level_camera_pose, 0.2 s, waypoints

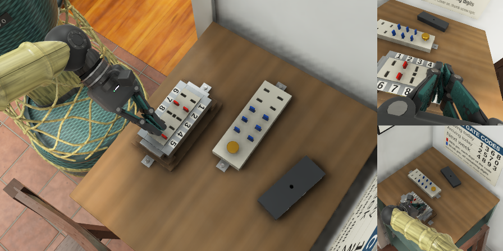R -162 767 298, 59 67 -45, -61 0 -79, 3. Camera 858, -11 93 36, 99 11 0
R460692324559567455439500421003

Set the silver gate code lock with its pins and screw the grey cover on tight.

R460693325559567455439500420000
